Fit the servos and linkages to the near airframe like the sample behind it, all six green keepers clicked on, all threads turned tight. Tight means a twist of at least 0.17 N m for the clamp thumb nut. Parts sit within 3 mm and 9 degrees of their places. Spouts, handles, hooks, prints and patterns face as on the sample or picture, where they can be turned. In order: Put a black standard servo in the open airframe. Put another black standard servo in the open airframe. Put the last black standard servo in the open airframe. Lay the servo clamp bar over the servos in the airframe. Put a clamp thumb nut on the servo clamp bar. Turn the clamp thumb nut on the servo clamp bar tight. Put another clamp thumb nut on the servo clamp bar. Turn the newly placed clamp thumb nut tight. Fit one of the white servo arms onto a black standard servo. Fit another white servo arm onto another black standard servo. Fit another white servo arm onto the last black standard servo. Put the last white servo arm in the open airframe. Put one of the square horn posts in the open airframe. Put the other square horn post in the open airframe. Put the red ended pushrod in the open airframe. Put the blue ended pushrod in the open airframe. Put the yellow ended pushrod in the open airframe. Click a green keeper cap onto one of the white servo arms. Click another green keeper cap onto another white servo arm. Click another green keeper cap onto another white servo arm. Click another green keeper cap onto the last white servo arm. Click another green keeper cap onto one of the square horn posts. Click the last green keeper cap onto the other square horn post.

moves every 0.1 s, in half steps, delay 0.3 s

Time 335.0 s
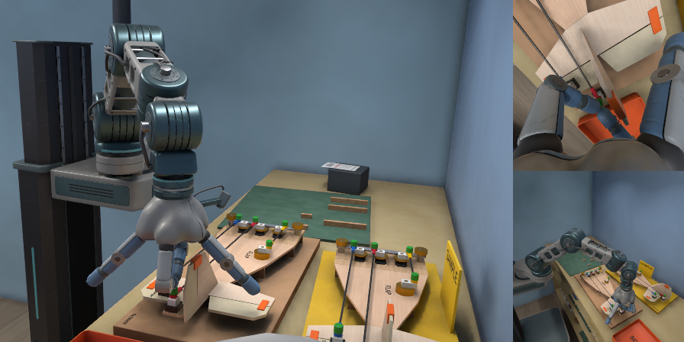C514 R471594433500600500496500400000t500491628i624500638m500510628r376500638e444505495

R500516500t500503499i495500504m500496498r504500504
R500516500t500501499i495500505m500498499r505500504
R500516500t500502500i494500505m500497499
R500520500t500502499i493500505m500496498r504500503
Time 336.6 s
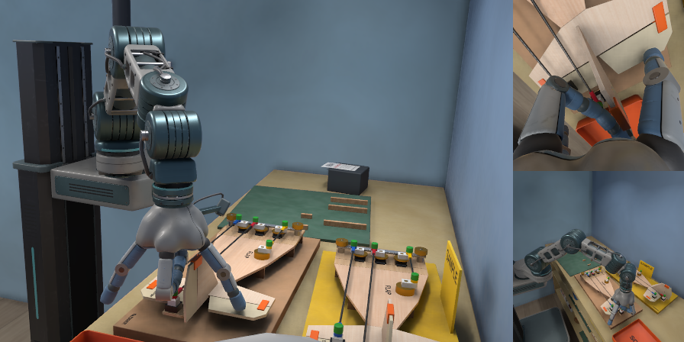C514 R471598432501600498496499400000t500494622i602500654m500507622r397500654e444506494

R500504500i499500501m500490495r503500502
R500496500t500504498i502500499m500491495r501500500
R500486500t500499500i511500494m500498498r490500494
R500476500t500493501i518500489m500506501r480500487
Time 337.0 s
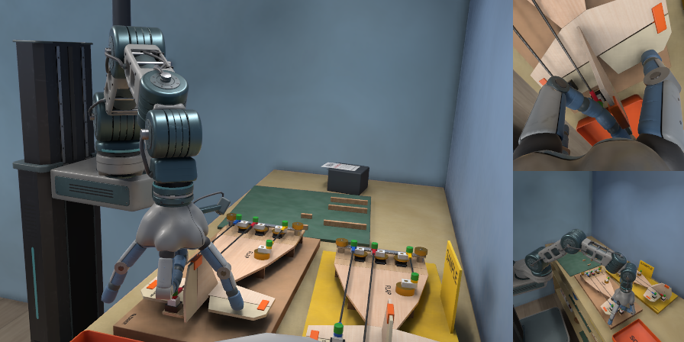C514 R471597433500600499496499400000t500494624i599500655m500507624r399500654e444506494

R500468500t500491502i517500489m500509502r480500486
R500458500t500488502i514500490m500513502r485500488
R500442500t500482502i510500491m500521502r491500493
R500426500t500478514m500525516
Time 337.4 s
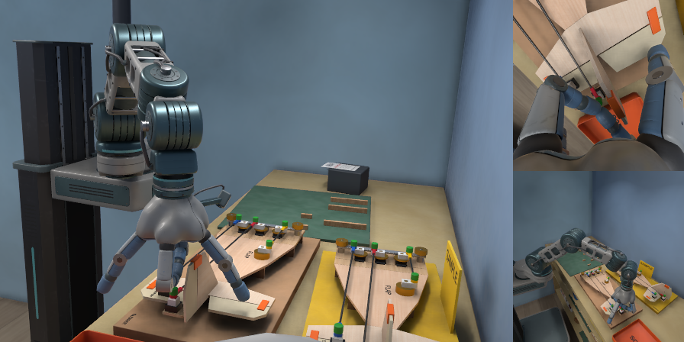C514 R471593433500600500496500400000t500490626i611500648m500509625r388500648e444505495

R500414500t500483513
R489416509t500489511
R469426522e468466524
R447442533t500498502
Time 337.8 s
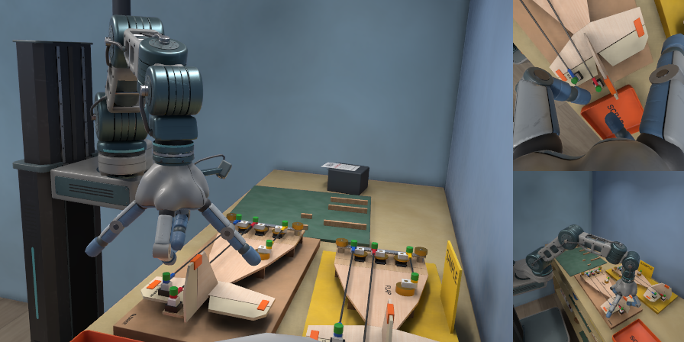C514 R471580432500600500496500400045t500468635i623500639m500532635r376500638e443501497

R432464542
R428482550
R426492555
R422494553
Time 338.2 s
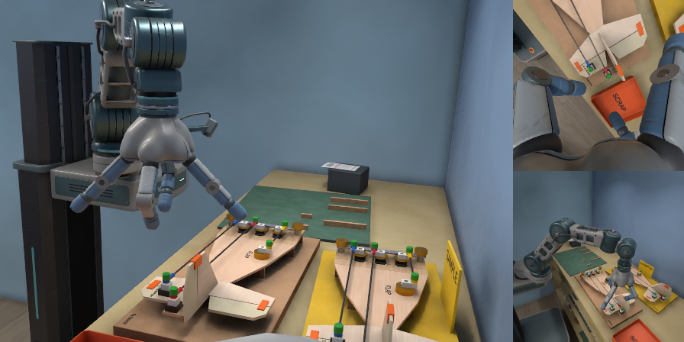C514 R463565438500600499496499400059t500461642i624500638m500539643r376500638e437493503

R423494551
R434496546
R448496535
R469498522
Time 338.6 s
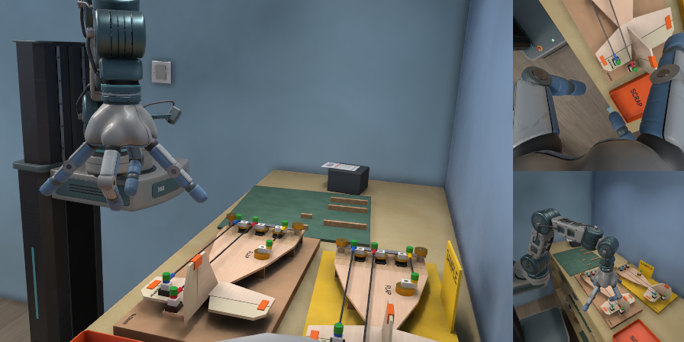C514 R447563449500600499496499400059t500461642i624500638m500539643r376500638e426484515

R486500508
hold
hold
hold
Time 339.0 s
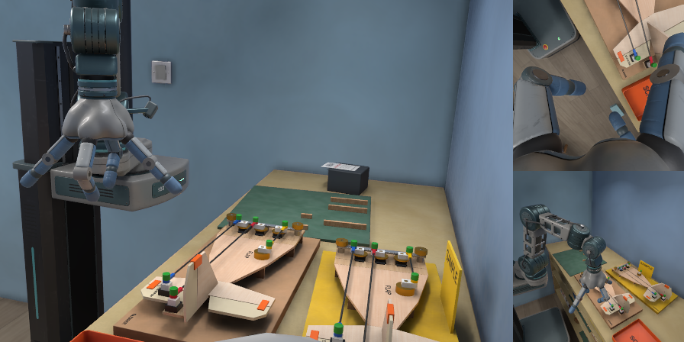C514 R437562456500600499496499400059t500461642i624500638m500539643r376500638e419480524

hold
hold
hold
hold
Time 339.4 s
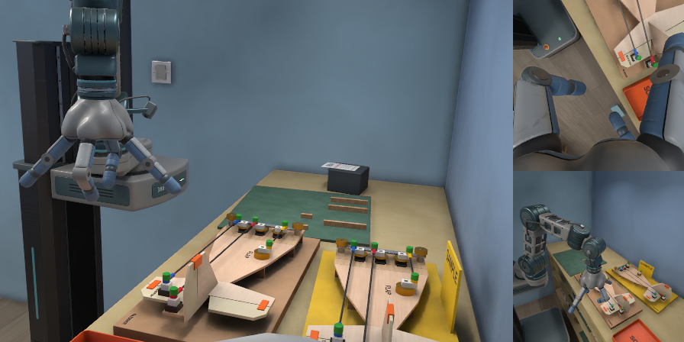C514 R437562456500600500496500400059t500461642i624500638m500539643r376500638e419480524

hold
hold
hold
hold
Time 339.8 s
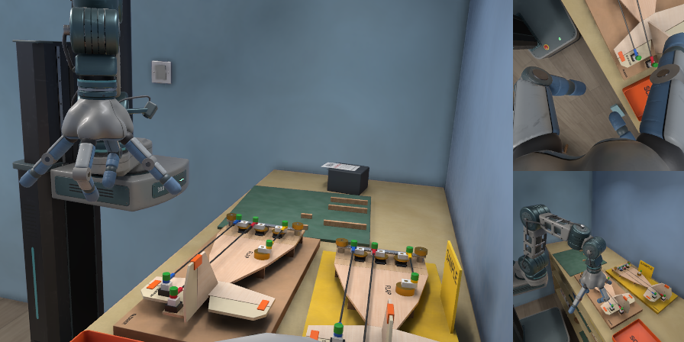C514 R437562456500600500496500400059t500461642i624500638m500539643r376500638e419480524

done
